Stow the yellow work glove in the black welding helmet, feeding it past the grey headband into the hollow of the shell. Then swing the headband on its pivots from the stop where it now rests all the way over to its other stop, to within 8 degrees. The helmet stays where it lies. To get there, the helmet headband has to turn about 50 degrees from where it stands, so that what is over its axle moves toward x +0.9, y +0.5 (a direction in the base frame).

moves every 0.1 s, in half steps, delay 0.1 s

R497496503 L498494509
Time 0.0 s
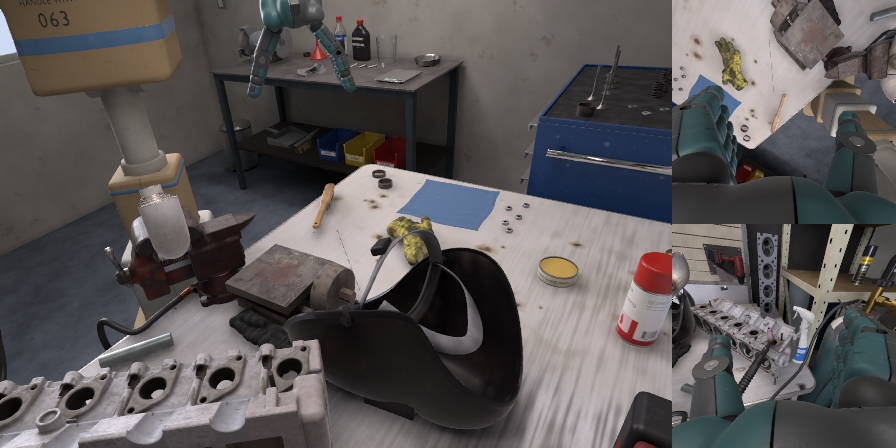C532 R310578378563514423423492436156t500404681i543593684m514593684r486593684l457593684e254569510 L475553479501600500402501482156t500597680i543407683m514407683r486407683l457407683e490460556

L498496509
Re501504493 L498500509e502508501
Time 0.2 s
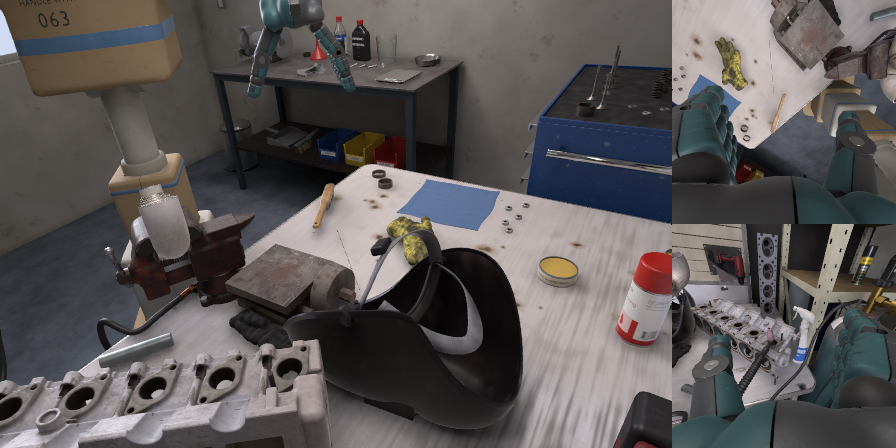C532 R310578378562514423423492436156t500404681i543593684m514593684r486593684l457593684e253569510 L475553479501600500402501482156t500597680i543407683m514407683r486407683l457407683e490462556

Re499510492 L500506510e498508499
R497496500e496516492 L498512509e498514499
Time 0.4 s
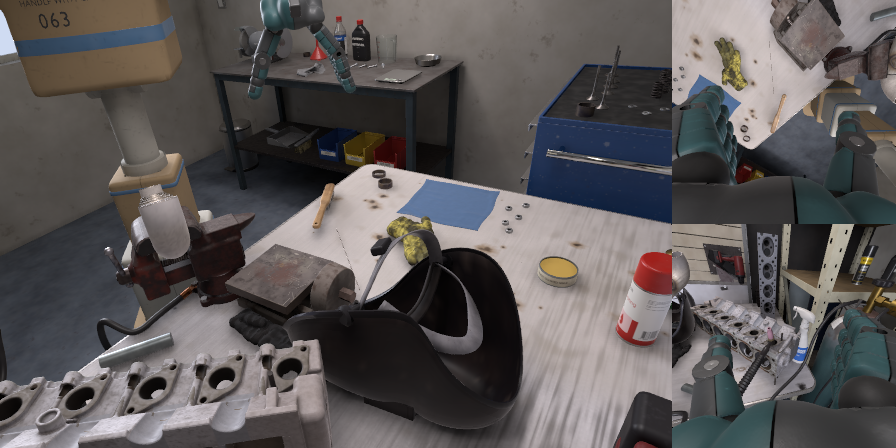C532 R310579378562514423423492436156t500404681i543593684m514593684r486593684l457593684e253570510 L475554479501600501402501482156t500597680i543407683m514407683r486407683l457407683e490462556

Re495520491 L498516509e498520499
Re492524491 L498522509e498524499
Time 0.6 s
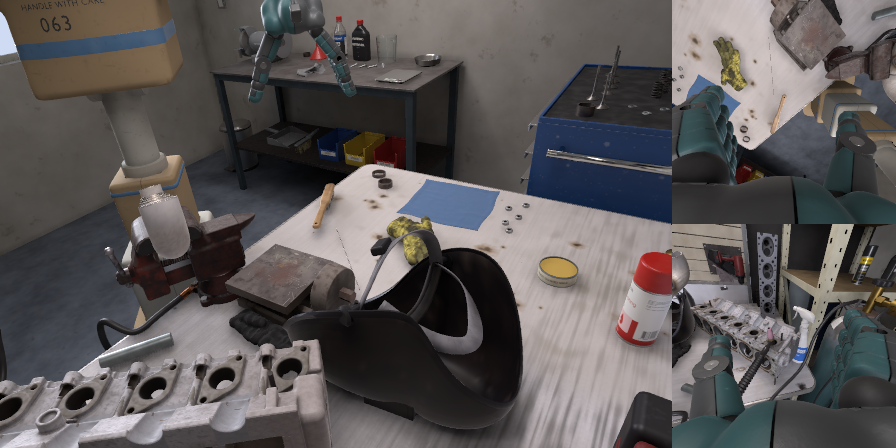C532 R310578378562514423423492436156t500404681i543593684m514593684r486593684l457593684e252572510 L475556479501600501402501482156t500597680i543407683m514407683r486407683l457407683e490464556

Re490528490 L499526507e498530499
Re489530488 L498530509e500536500
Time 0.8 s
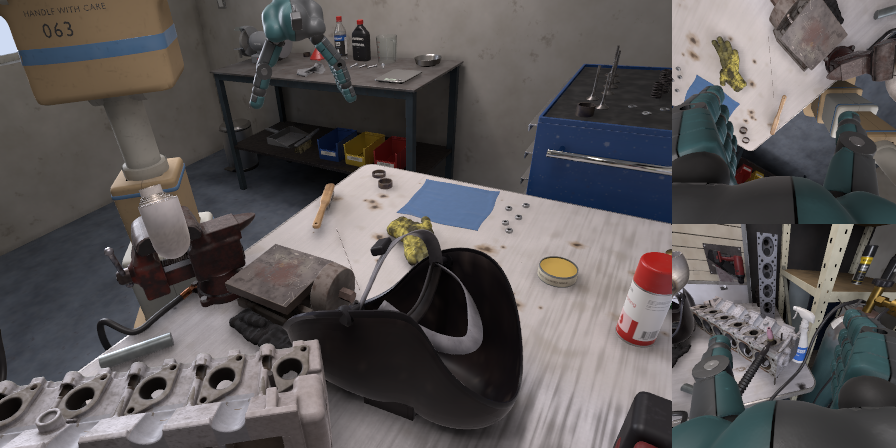C532 R310578378562514423423492436156t500404681i543593684m514593684r486593684l457593684e251575509 L475560479501600501402501482156t500597680i543407683m514407683r486407683l457407683e490467556

Re489530488 L498534509e500540500
Re487532487 L498536509e500542500
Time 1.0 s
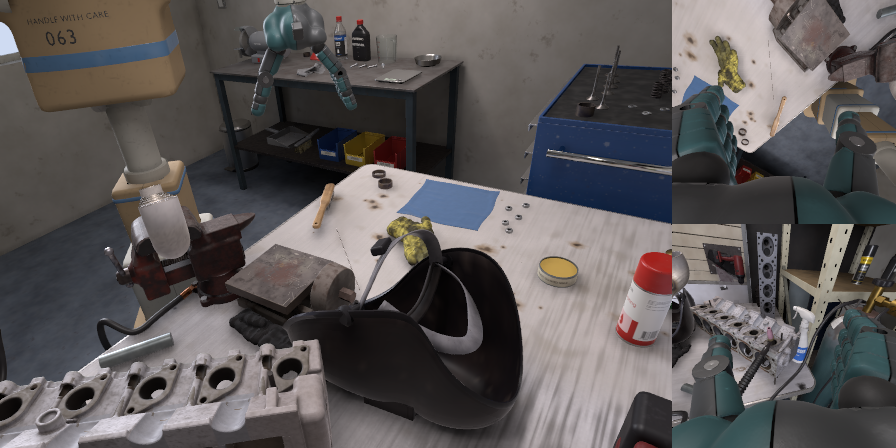C532 R310578378562514423423492436156t500404681i543593684m514593684r486593684l457593684e250576509 L475563479501600501402501482156t500597680i543407683m514407683r486407683l457407683e490469556

Re486532486 L499536507e500544500
R499494502e487532484 L499536507e502550501
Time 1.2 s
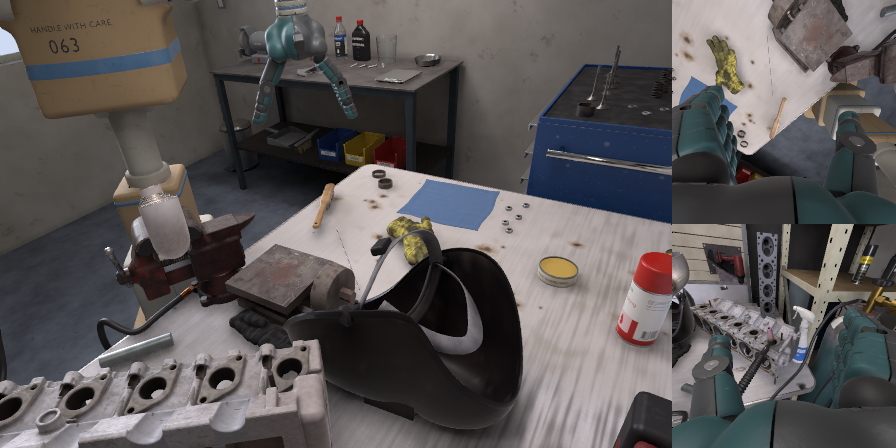C532 R310578378562515423423492436156t500404681i543593684m514593684r486593684l457593684e247581508 L475569479501600501402501482156t500597680i543407683m514407683r486407683l457407683e490476556

Re487530484 L498536509e505558504
Re487528484 L498536509e506560505
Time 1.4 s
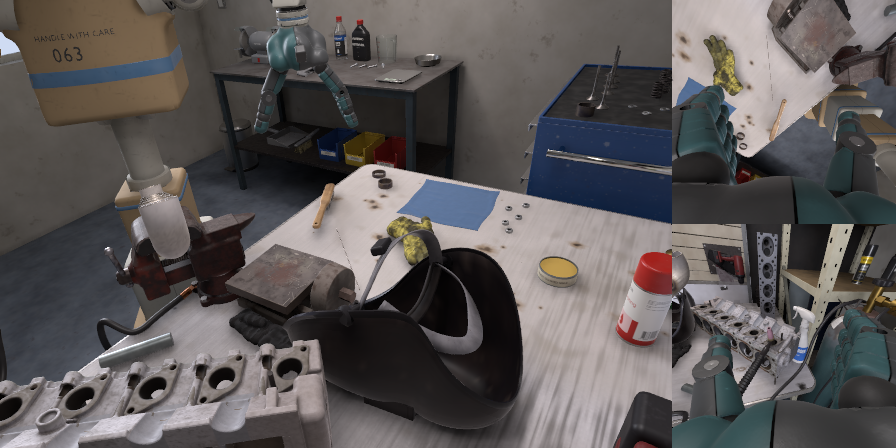C532 R310578378562515423423492436156t500404681i543593684m514593684r486593684l457593684e245585506 L475574479501600501402501482156t500597680i543407683m514407683r486407683l457407683e490482556

Re487528484 L498532506e503554503
R497498503e487526484 L496530507e504552501
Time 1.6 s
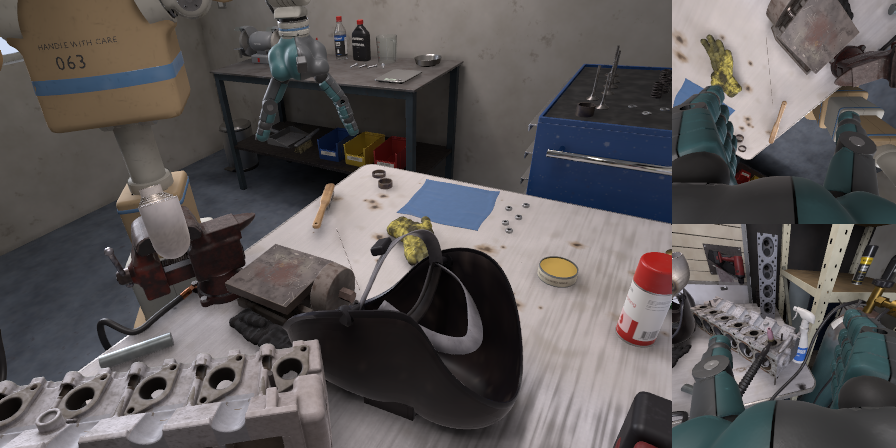C532 R310578378562514423423492436156t500404681i543593684m514593684r486593684l457593684e243588505 L475578478501600500402501483156t500597680i543407683m514407683r486407683l457407683e491487556

Re490522487 L498526509e504548501
Re493518486 L498522509e503540503
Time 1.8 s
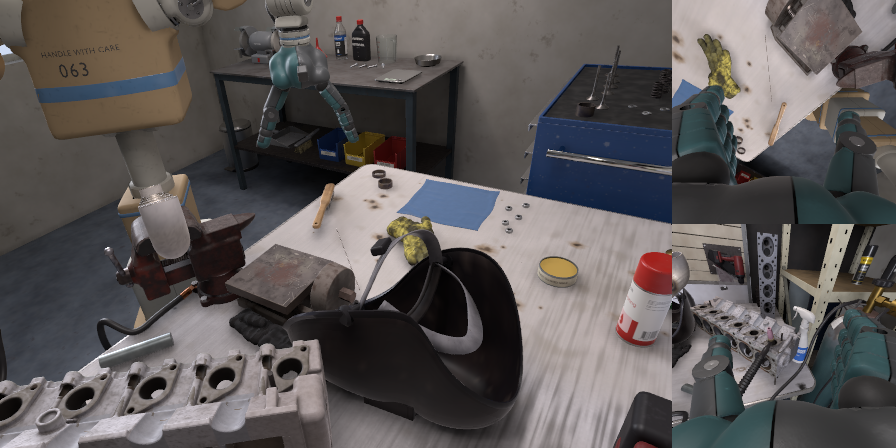C532 R310578378562515423423492436156t500404681i543593684m514593684r486593684l457593684e242590504 L475581479501600501402501482156t500597680i543407683m514407683r486407683l457407683e491492556

Re495516488 L499516507e502530501
L499512507e502522501
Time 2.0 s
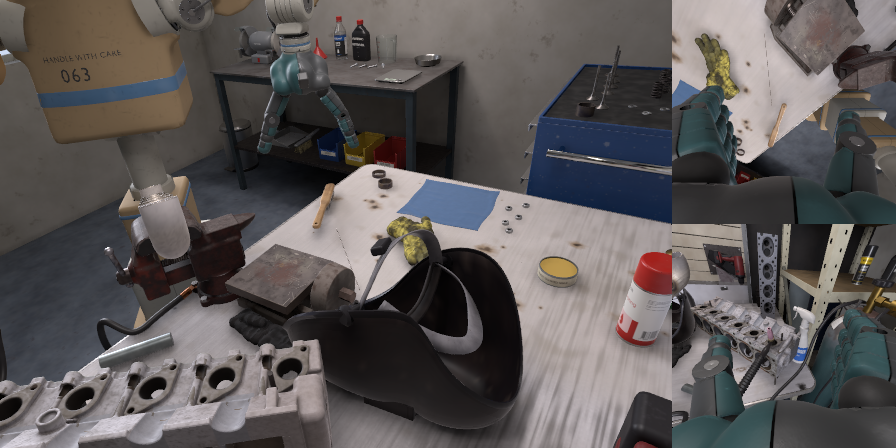C532 R310578378562515423423492436156t500404681i543593684m514593684r486593684l457593684e241591503 L475584478501600501402501482156t500597680i543407683m514407683r486407683l457407683e491494556

R499498502 L501504508
L500498510
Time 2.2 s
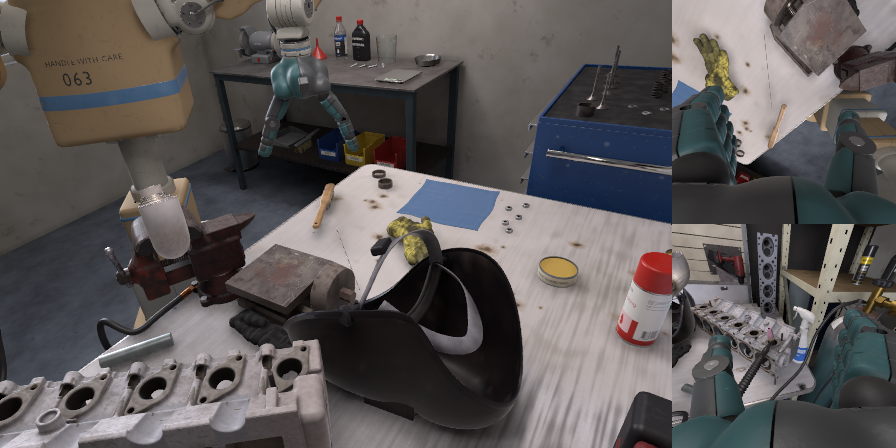C532 R310578378562514423423492436156t500404681i543593684m514593684r486593684l457593684e240592503 L475585478501600501402501482156t500597680i543407683m514407683r486407683l457407683e491495556

hold
L498496509
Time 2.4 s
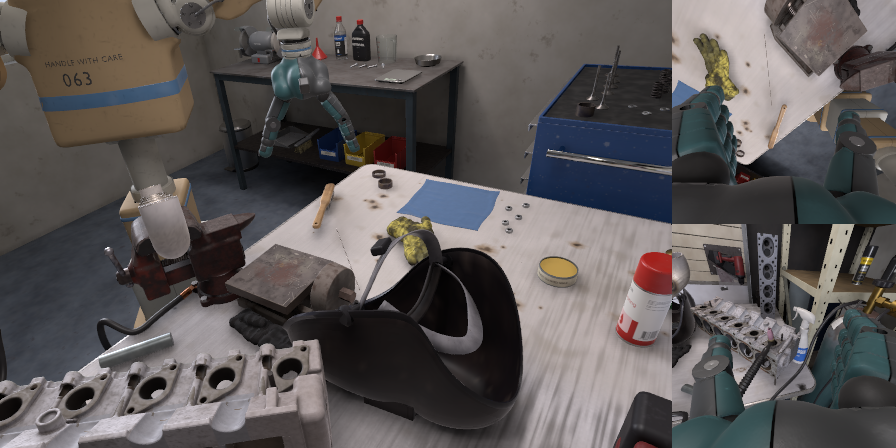C532 R310578378562514423423492436156t500404681i543593684m514593684r486593684l457593684e240592503 L475585478501600501402501482156t500597680i543407683m514407683r486407683l457407683e491495556

L498496509
hold
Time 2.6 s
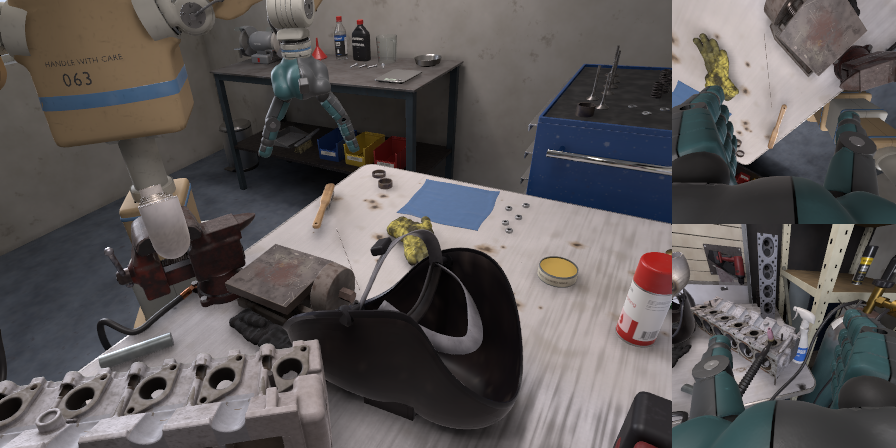C532 R310578378562514423423492436156t500404681i543593684m514593684r486593684l457593684e240592503 L475585478501600501402501482156t500597680i543407683m514407683r486407683l457407683e491496556

hold
R496498502 L505498504497500500500
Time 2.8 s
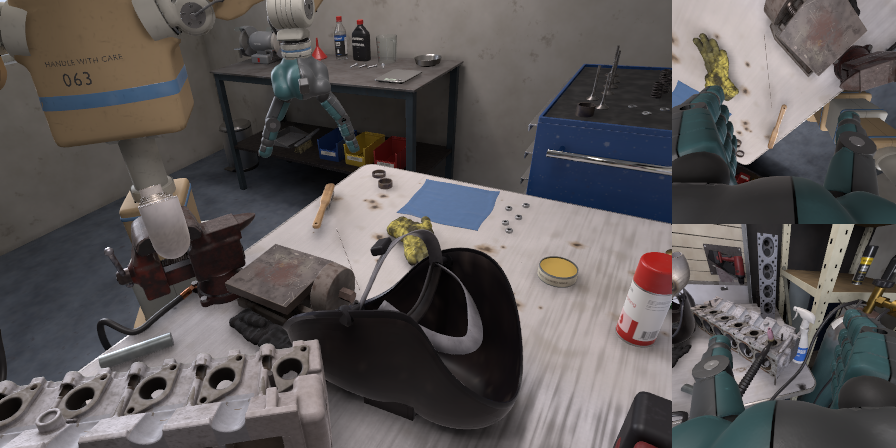C532 R310578378562514423423492436156t500404681i543593684m514593684r486593684l457593684e240592503 L475585478501600501402501482156t500597680i543407683m514407683r486407683l457407683e491496556

L520508491492500501500
L546524476485500503500
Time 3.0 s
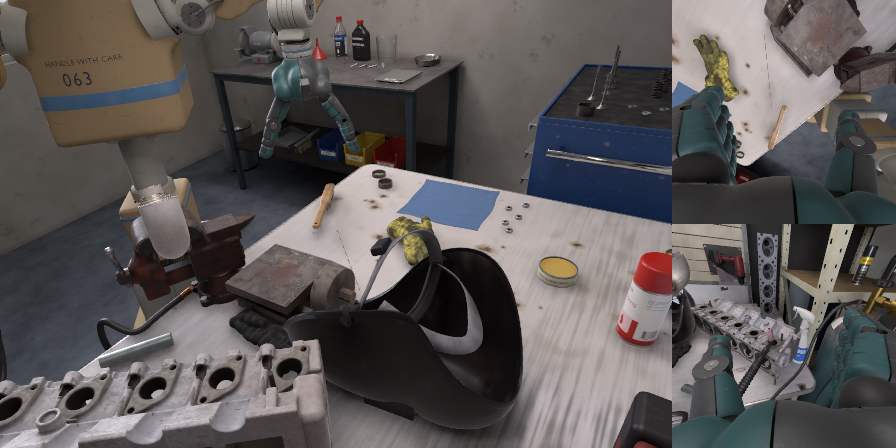C532 R309578378562514423423492436156t500404681i543593684m514593684r486593684l457593684e240592503 L477586477500600498402500483156t500597680i543407683m514407683r486407683l457407683e491496556

L572540466479500504500
L598556466475500503500
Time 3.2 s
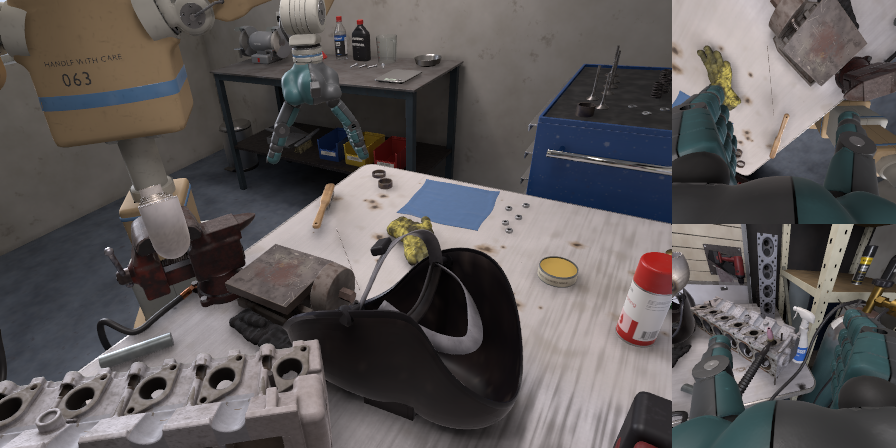C532 R309578378562514423423492436156t500404681i543593684m514593684r486593684l457593684e240592503 L484591472499600491402497483156t500597680i543407683m514407683r486407683l457407683e493503558

L620570477473498498500
L637582496474496491500
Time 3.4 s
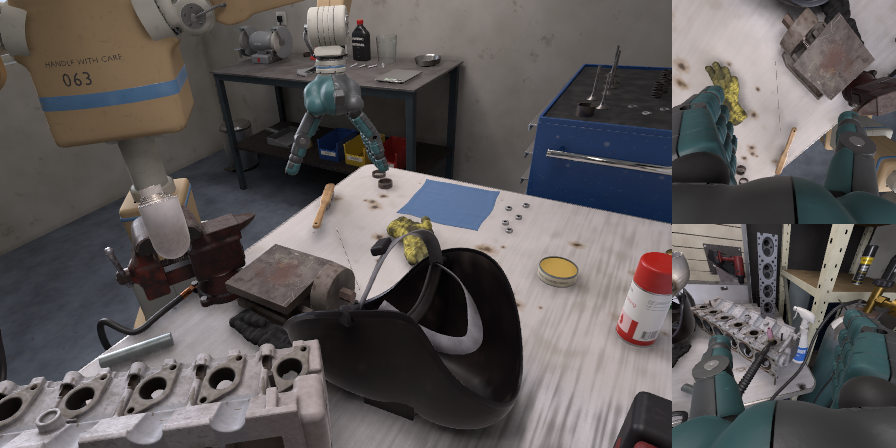C532 R310578378562514423423492436156t500404681i543593684m514593684r486593684l457593684e240592503 L497599469498598482402495483156t500597680i543407683m514407683r486407683l457407683e493512561

L641590520476494485500
L637592545482494480500
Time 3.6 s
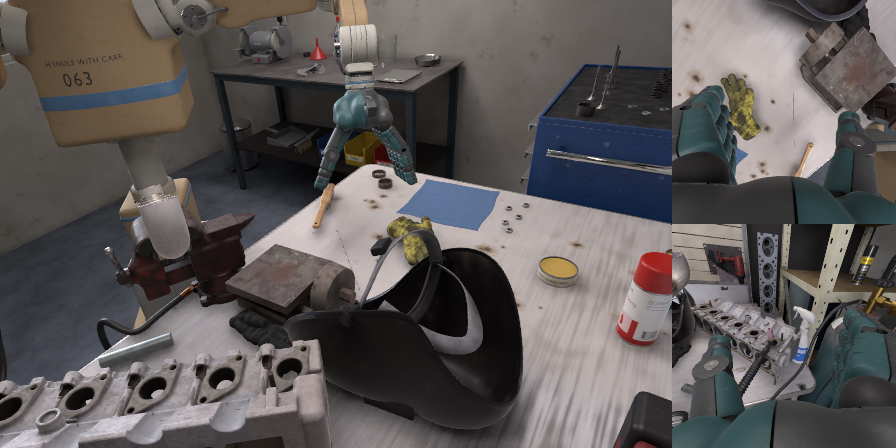C532 R310578378562514423423492436156t500404681i543593684m514593684r486593684l457593684e240592503 L513609470502596473402497482156t500597680i543407683m514407683r486407683l457407683e493520565

L621588560488496480500
L597574564494496482500
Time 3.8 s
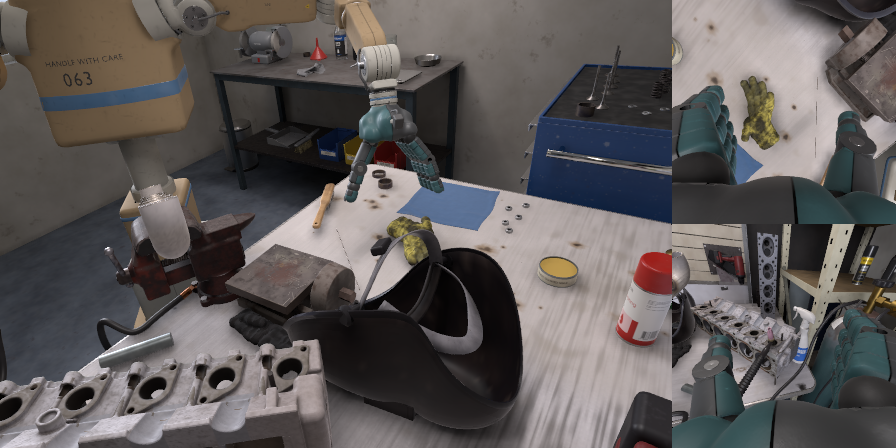C532 R310578378562514423423492436156t500404681i543593684m514593684r486593684l457593684e240592503 L526619476508595469402502481156t500597680i543407683m514407683r486407683l457407683e492527569

L567554557497496485500
L535528536
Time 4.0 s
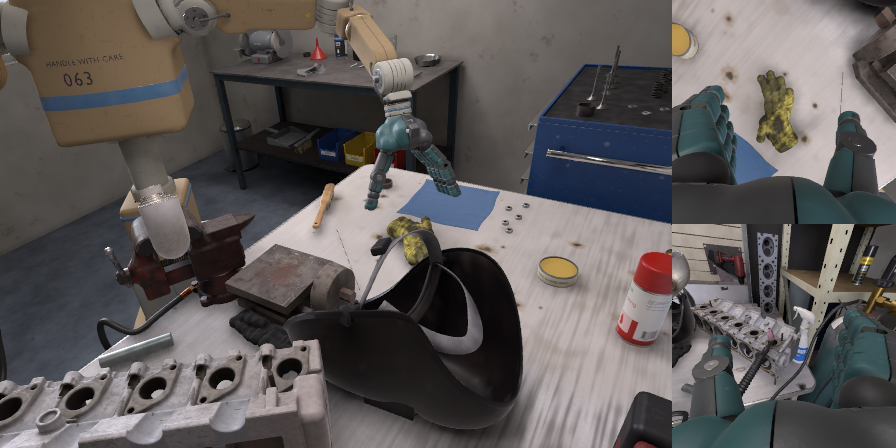C532 R310578378562514423423492436156t500404681i543593684m514593684r486593684l457593684e240592503 L535625482513594468402507480156t500597680i543407683m514407683r486407683l457407683e491532572

L510508516499498494500
hold
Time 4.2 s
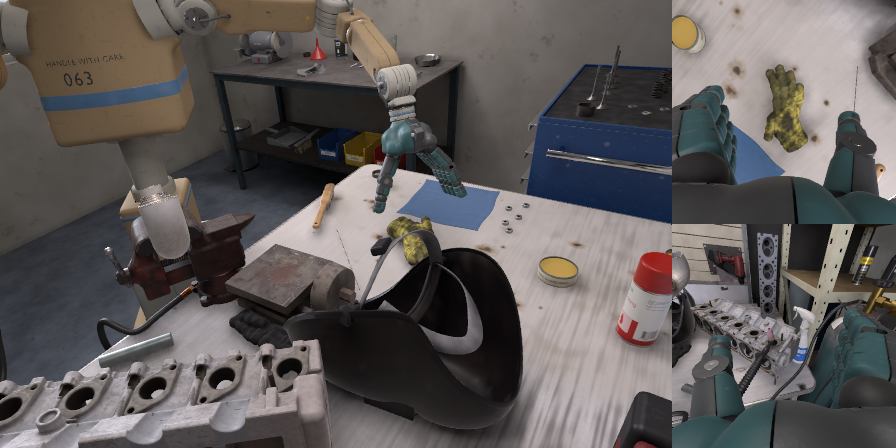C532 R310578378562514423423492436156t500404681i543593684m514593684r486593684l457593684e240592503 L536627484515593468402508480156t500597680i543407683m514407683r486407683l457407683e491532573

hold
hold
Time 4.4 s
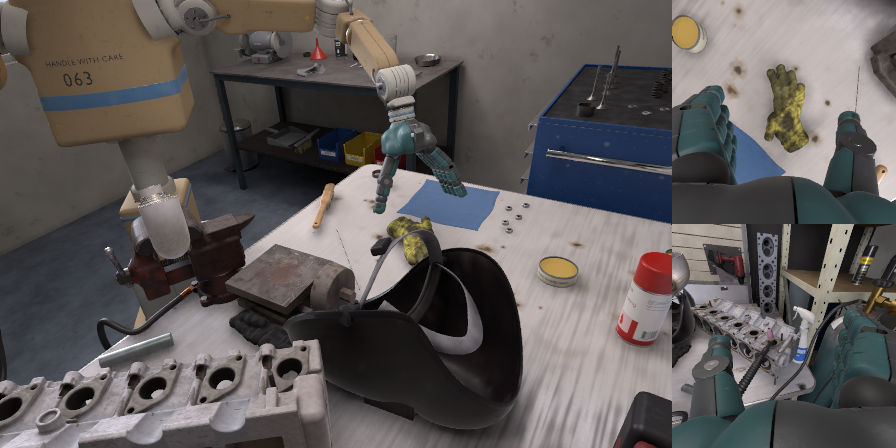C532 R310578378562514423423492436156t500404681i543593684m514593684r486593684l457593684e240592503 L536627484515593468403509479156t500597680i543407683m514407683r486407683l457407683e491532573

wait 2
L497494503
L496492505
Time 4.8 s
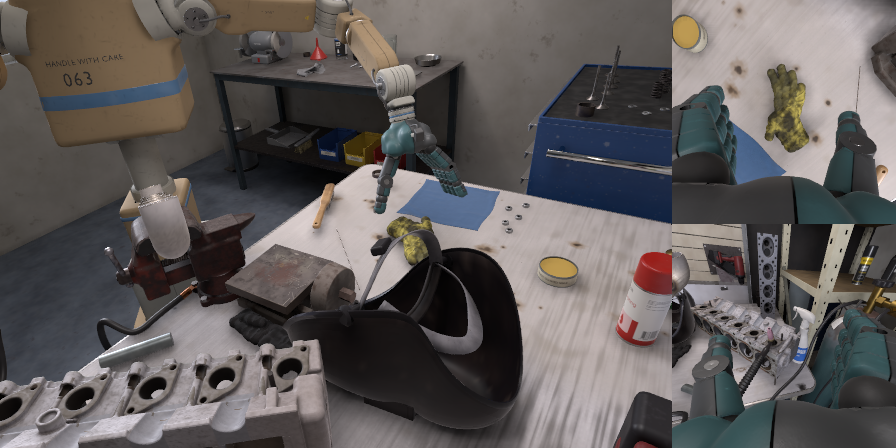C532 R310578378562514423423492436156t500404681i543593684m514593684r486593684l457593684e240592503 L536627484515593468403509479156t500597680i543407683m514407683r486407683l457407683e491532573

L496492505
hold
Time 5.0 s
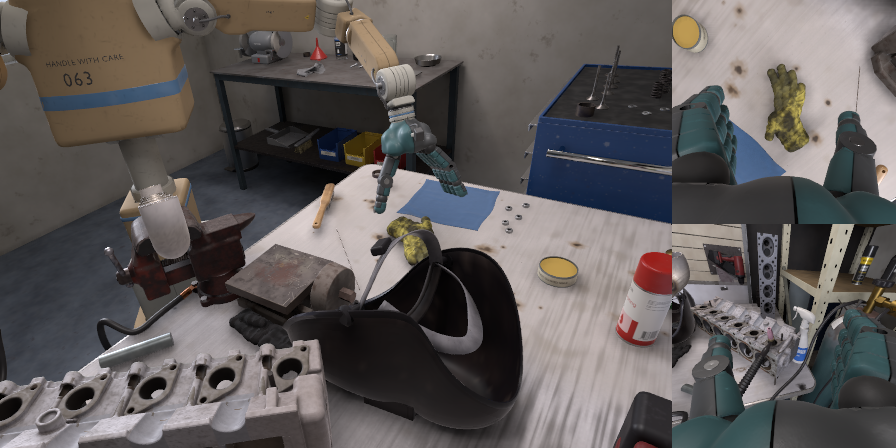C532 R310578378562514423423492436156t500404681i543593684m514593684r486593684l457593684e240592503 L536626484515594468403509479156t500597680i543407683m514407683r486407683l457407683e491531573

hold
L498516509t500499500i500501500m500501500r500501500l500501500
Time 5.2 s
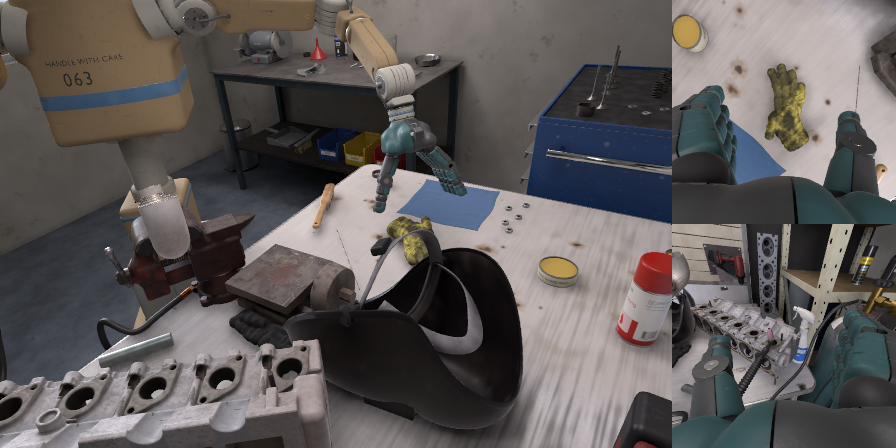C532 R310578378562514423423492436156t500404681i543593684m514593684r486593684l457593684e240592503 L536626484515593468403509479156t500597680i543407683m514407683r486407683l457407683e491531573

L500538518500498500500t500493500i500507500m500507500r500507500l500507500
L502558523500496500500t500488500i500512500m500512500r500512500l500512500
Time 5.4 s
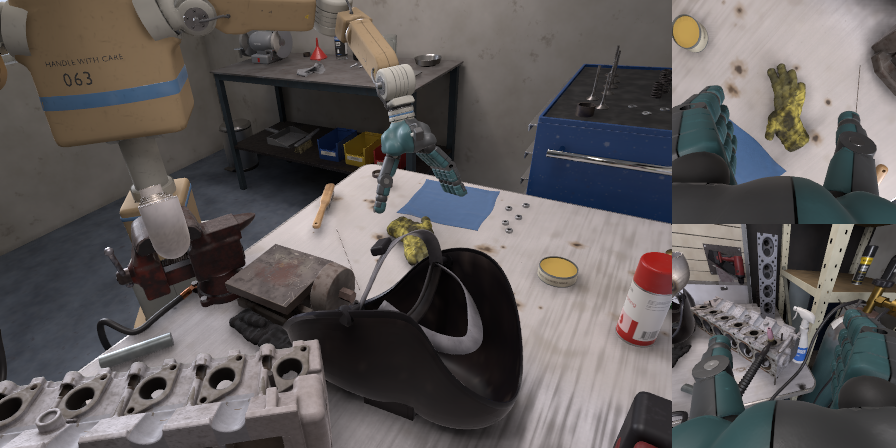C532 R310579378562514423423492436156t500404681i543593684m514593684r486593684l457593684e240592503 L536629485515594468403509479156t500596680i543407684m514407684r486407684l457407684e490536574

L504566524t500488500i500512500m500512500r500512500l500512500
L502564520t500490500i500511500m500511500r500511500l500511500
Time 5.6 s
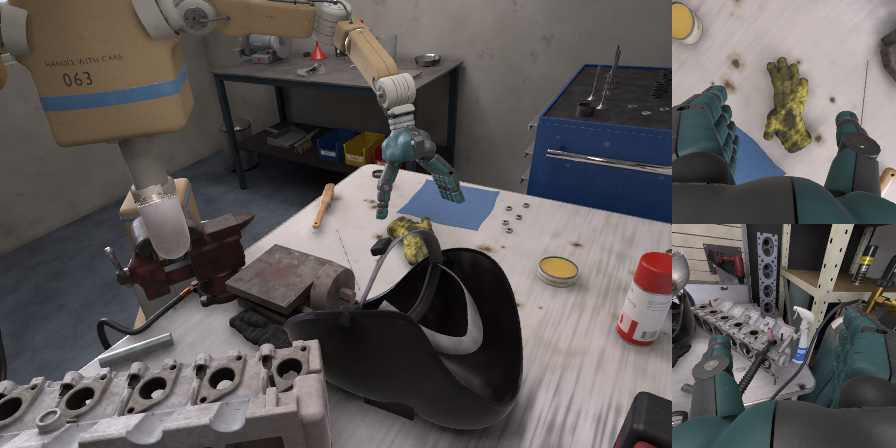C532 R310578378562514423423492436156t500404681i543593684m514593684r486593684l457593684e240592503 L537634487515594468403509478152t500591681i543413684m514413684r486413684l457413684e489540574

L499554514500498497500t500490499i500504500m500504500r500504500l500504500
L498550509t500497500i500504500m500504500r500504500l500504500
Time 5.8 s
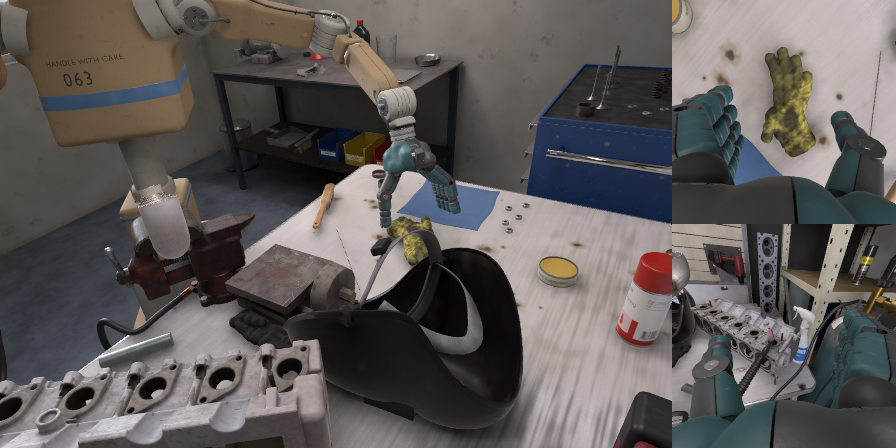C532 R310578378562514423423492436156t500404681i543593684m514593684r486593684l457593684e240592503 L537643489515594468403509478136t500583681i543422684m514422684r486422684l457422684e486550575

L498550506t500497500i500504500m500504500r500504500l500504500
L498544506t500497500
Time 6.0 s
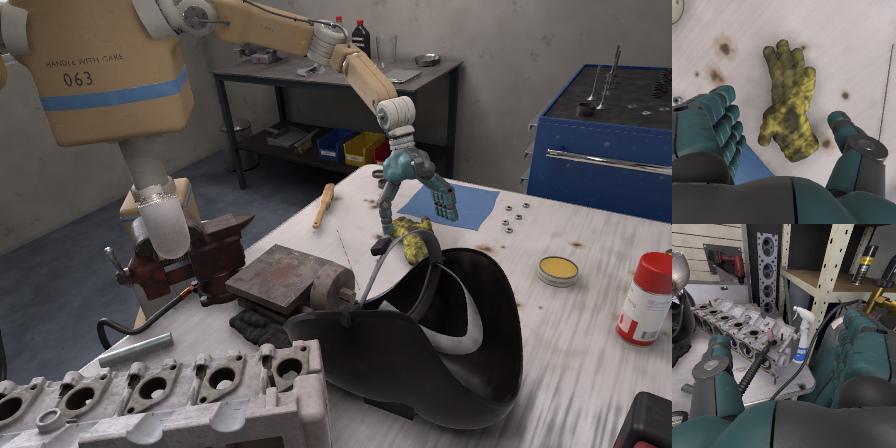C532 R310578378562514423423492436156t500404681i543593684m514593684r486593684l457593684e240592503 L537649490516593468403509477131t500580681i543423684m514423684r486423684l457423684e484556574

L497534503t500496500i500501500m500501500r500501500l500501500
L497516503500500500500t500500499i500501500m500501500r500501500l500501500
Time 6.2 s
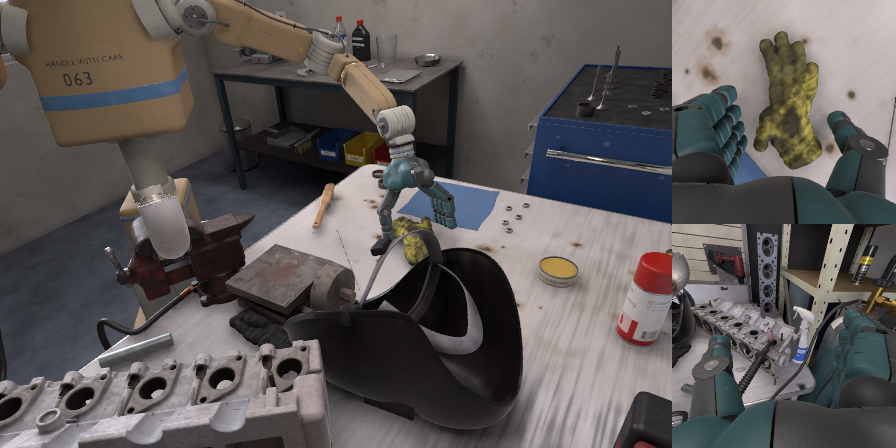C532 R310578378562514423423492436156t500404681i543593684m514593684r486593684l457593684e240592503 L537654491516594469403509477128t500579681i543425684m514425684r486425684l457425684e482560573

Lt500499500
Lt500492501i500504500m500504500r500504500l500504500
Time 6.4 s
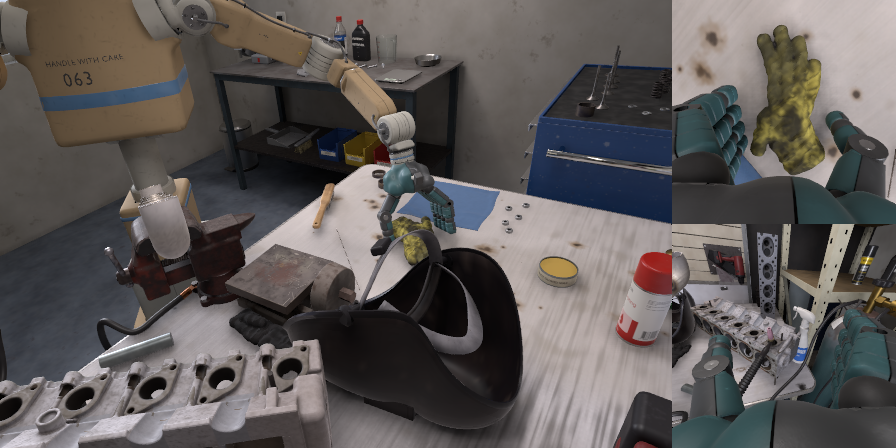C532 R310578378562514423423492436156t500404681i543593684m514593684r486593684l457593684e240592503 L537656490516594469403509477127t500578681i543425684m514425684r486425684l457425684e482560573

Lt500496500
Lt500491500i500509500m500509500r500509500l500509500
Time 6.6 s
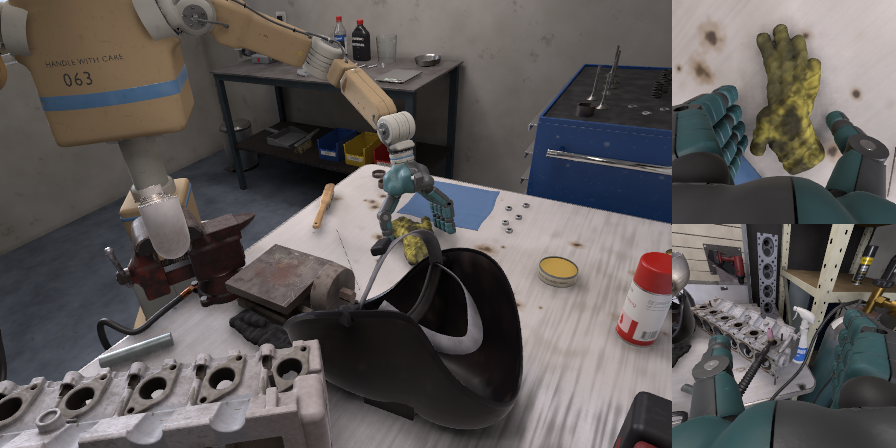C532 R310578378562514423423492436156t500404681i543593684m514593684r486593684l457593684e240592503 L537656491516594469403509477123t500575681i543427684m514427684r486427684l457427684e482560573

L499496502t500491499i500511500m500511500r500511500l500511500
Lt500490499i500511500m500511500r500511500l500511500
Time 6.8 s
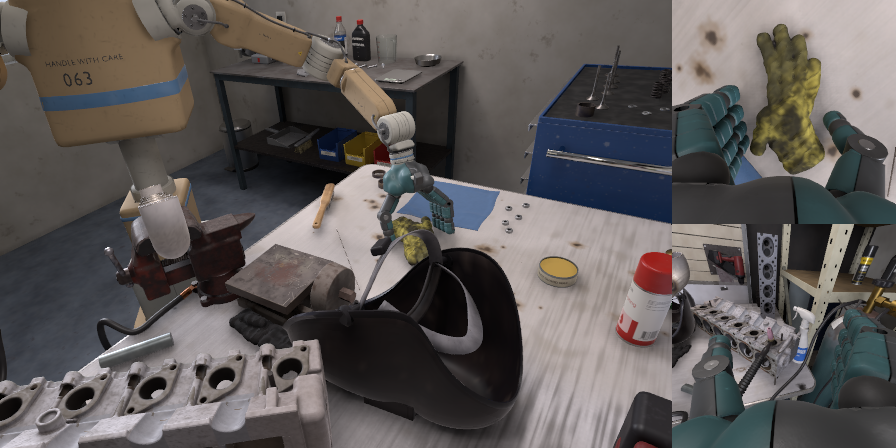C532 R310578378562514423423492436156t500404681i543593684m514593684r486593684l457593684e240592503 L537656491516594469403509477115t500572681i543431684m514431684r486431684l457431684e482560573

Lt500490500i500511500m500511500r500511500l500511500
Lt500489500i500511500m500511500r500511500l500511500
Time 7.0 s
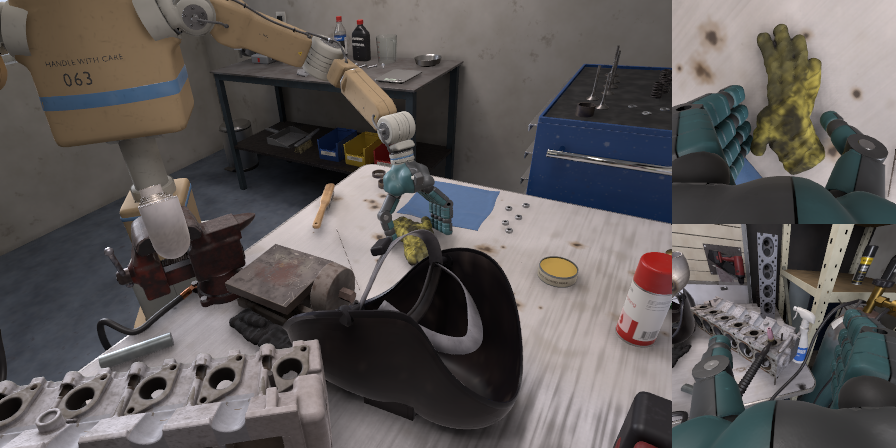C532 R310578378562514423423492436156t500404681i543593684m514593684r486593684l457593684e240592503 L537656491516594469403509477102t500566681i543438684m514438684r486438684l457438684e482560573

Lt500497500i500501500m500501500r500501500l500501500
Lt500490500i500503500m500503500r500503500l500503500
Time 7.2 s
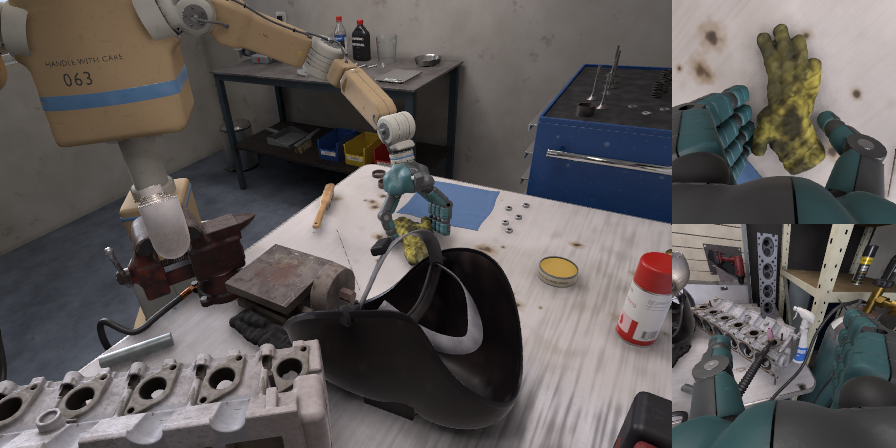C532 R310578378562514423423492436156t500404681i543593684m514593684r486593684l457593684e240592503 L537656491516594469403509477091t500561681i543445684m514445684r486445684l457445684e482560573

Lt500497500i500503500m500503500r500503500l500503500
Lt500496500
Lt500495500i500502500m500502500r500502500l500502500
Lt500487499i500505500m500505500r500505500l500505500
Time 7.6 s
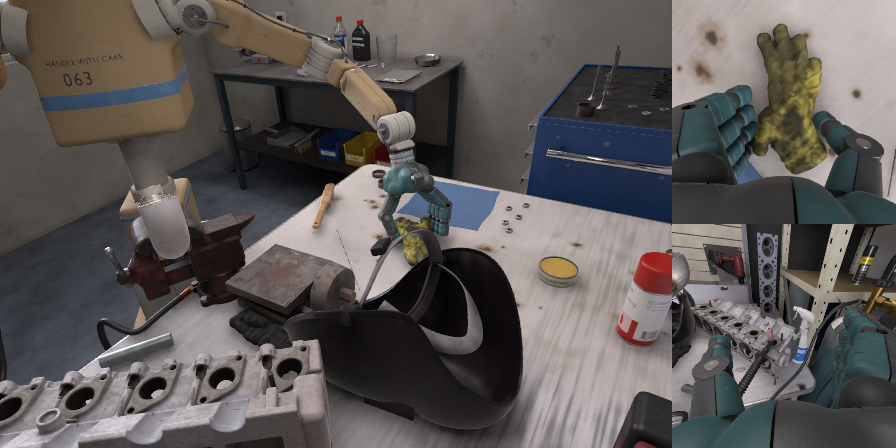C532 R310578378562514423423492436156t500404681i543593684m514593684r486593684l457593684e240592503 L537656491516594469403509477085t500557681i543447684m514447684r486447684l457447684e482560573

Lt500479497i500508499m500508499r500508499l500508499
Lt500478497i500510499m500510499r500510499l500510499
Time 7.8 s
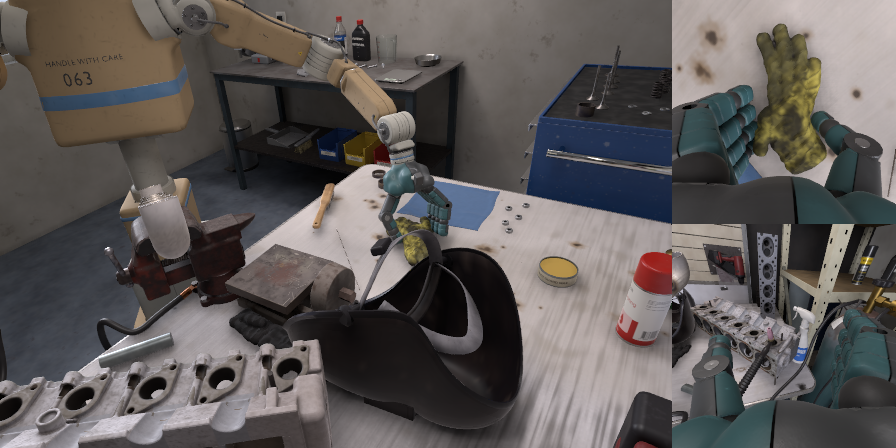C532 R310578378562514423423492436156t500404681i543593684m514593684r486593684l457593684e240592503 L537656491516594469403509477076t500551680i543449684m514449684r486449684l457449684e482560573

Lt500479497i500511499m500511499r500511499l500511499
Lt500481497i500512499m500512499r500512499l500512499
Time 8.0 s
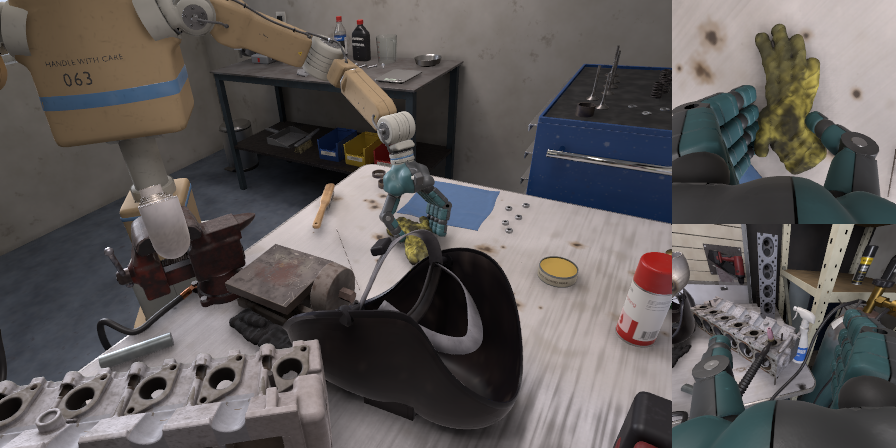C532 R310578378562514423423492436156t500404681i543593684m514593684r486593684l457593684e240592503 L537656491516594469403509477063t500543679i543454683m514454683r486454683l457454683e482560573

Lt500482497i500512499m500512499r500512499l500512499
Lt500483497i500512499m500512499r500512499l500512499
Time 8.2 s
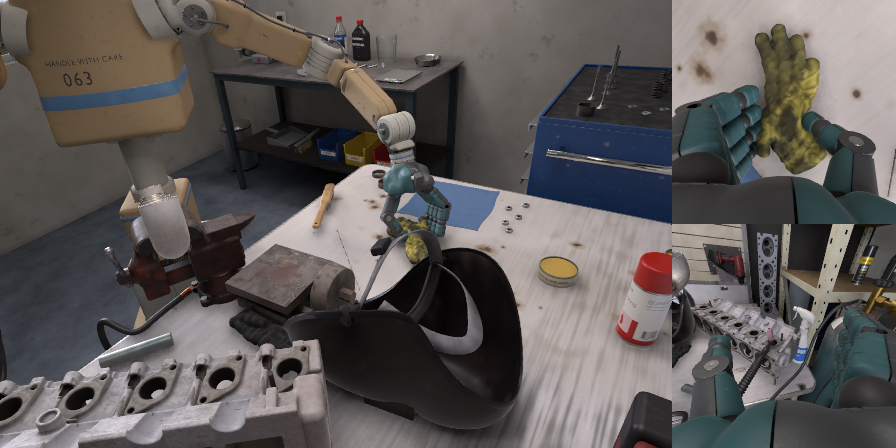C532 R310578378562514423423492436156t500404681i543593684m514593684r486593684l457593684e240592503 L537656491516594469403509477056t500539679i543457683m514457683r486457683l457457683e482560573

Lt500483496i500511499m500511499r500511499l500511499
Lt500483496i500511499m500511499r500511499l500511499
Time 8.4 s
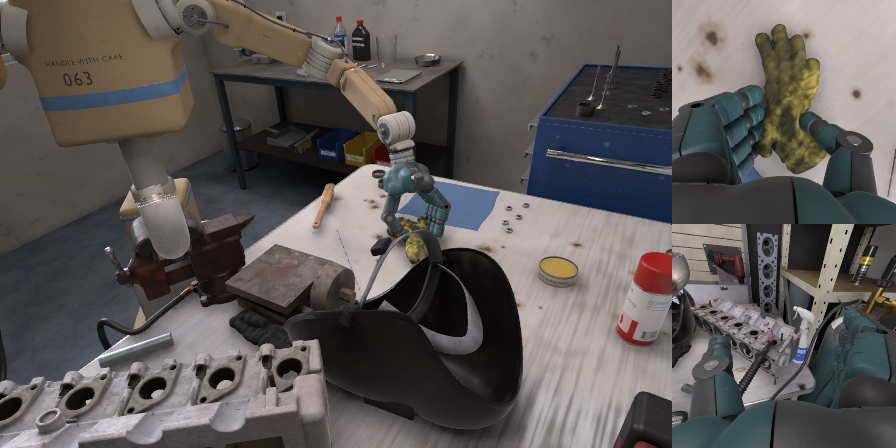C532 R310578378562514423423492436156t500404681i543593684m514593684r486593684l457593684e240592503 L537656491516594469403509477048t500535679i543462683m514462683r486462683l457462683e482560573

L496494502t500484496i500510499m500510499r500510499l500510499
L493482499500498500500t500484496i500510499m500510499r500510499l500510499
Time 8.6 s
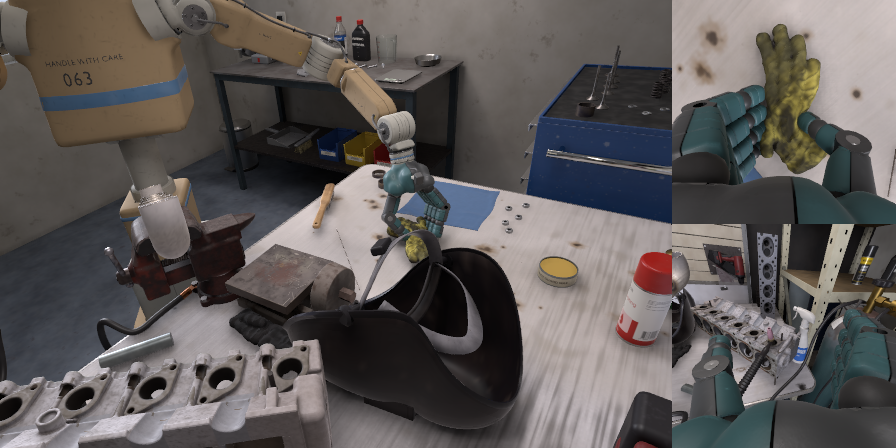C532 R310578378562514423423492436156t500404681i543593684m514593684r486593684l457593684e240592503 L537656491516594469403509477043t500533679i543465683m514465683r486465683l457465683e482560573

L491464495499496502500t500484496i500510498m500510498r500510498l500510498
L488438490499494502500t500486497
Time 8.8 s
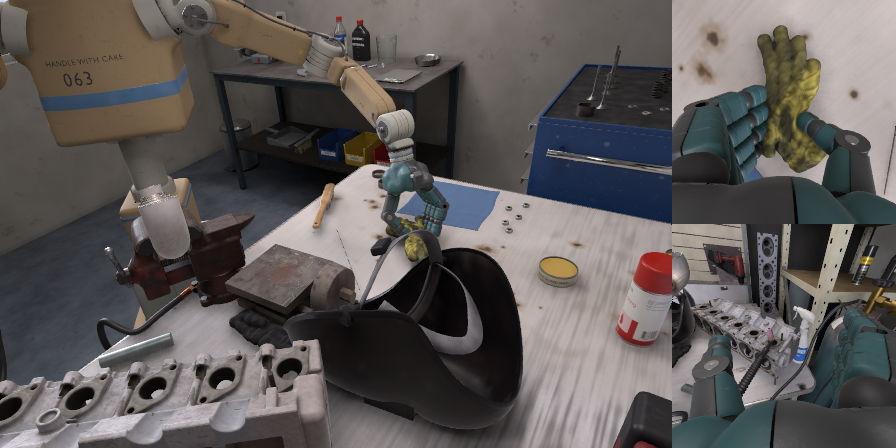C532 R310578378562514423423492436156t500404681i543593684m514593684r486593684l457593684e240592503 L536653490516594469403509476039t500532678i543467683m514467683r486467683l457467683e483558574

L482420488499494502500t500488498i500507499m500507499r500507499l500507499
L471412482499492504500t500491498i500505499m500505499r500505499l500505499
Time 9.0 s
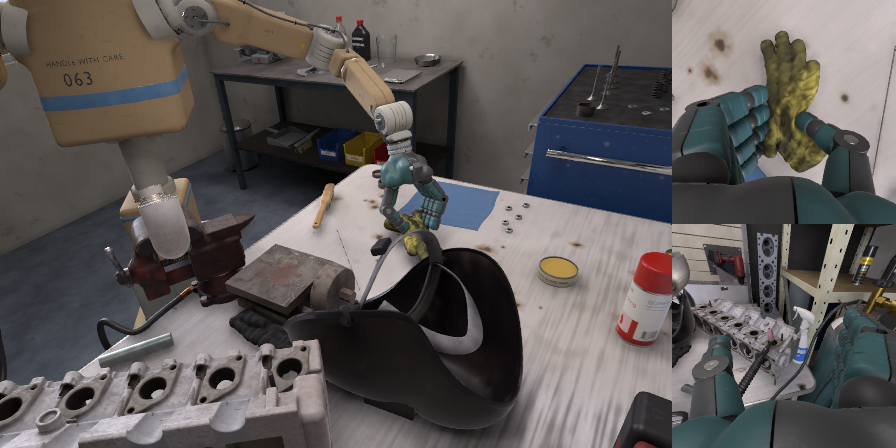C532 R310578378562514423423492436156t500404681i543593684m514593684r486593684l457593684e240592503 L535645488517593469404508473037t500531679i543468683m514468683r486468683l457468683e485550575

L465412474498490506500t500493499i500504500m500504500r500504500l500504500
L455418466498488506500t500495499i500503500m500503500r500503500l500503500
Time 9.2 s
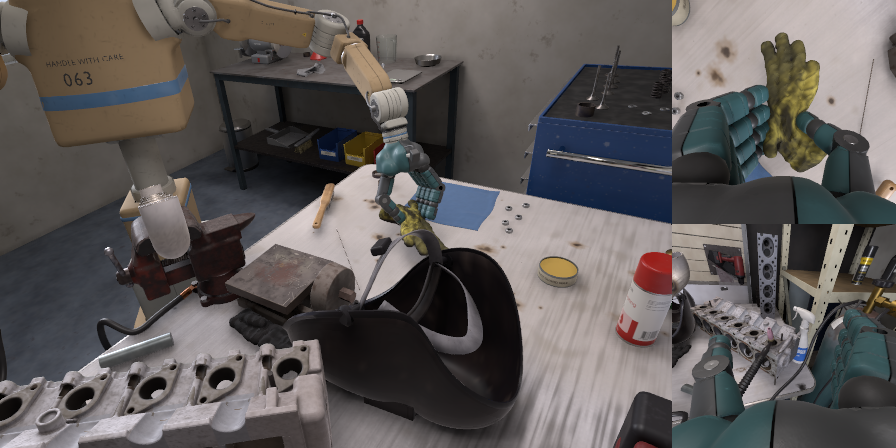C532 R310578378562514423423492437156t500404681i543593684m514593684r486593684l457593684e240592503 L531636485516594469405506469038t500532679i543468683m514468683r486468683l457468683e488541575

L446424458499486507500t500496500
L437432451499484507500t500497500i500503500m500503500r500503500l500503500
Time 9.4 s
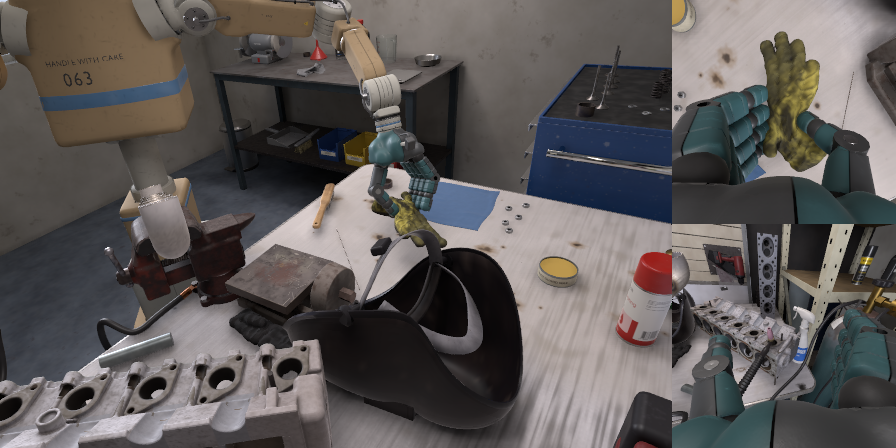C532 R310578378562514423423492437156t500404681i543593684m514593684r486593684l457593684e240592503 L526628481516594469407504464041t500534680i543467684m514467684r486467684l457467684e490534574

L430442443496484507500t500496499
L424452441496482507500t500496499i500503499m500503499r500503499l500503499
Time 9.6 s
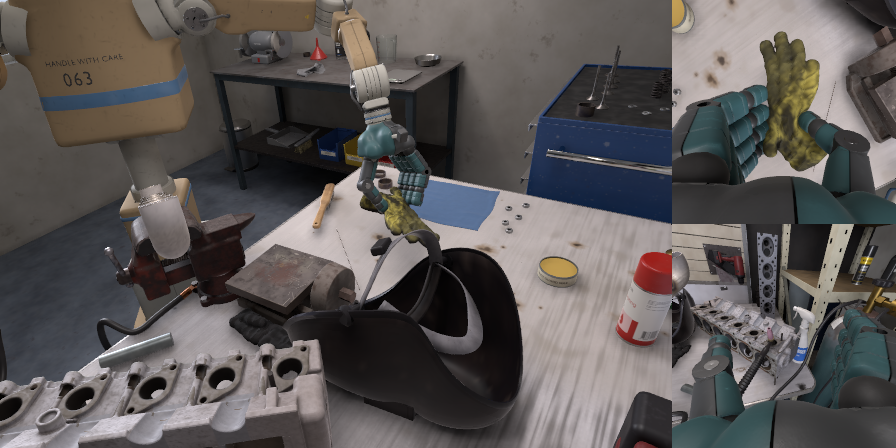C532 R310579378562514423423492437156t500404681i543593684m514593684r486593684l457593684e240592503 L518622475516594469409502458044t500537681i543467684m514467684r486467684l457467684e491531571

L421458438496482507500i500503499m500503499r500503499l500503499
L421464435496482507500
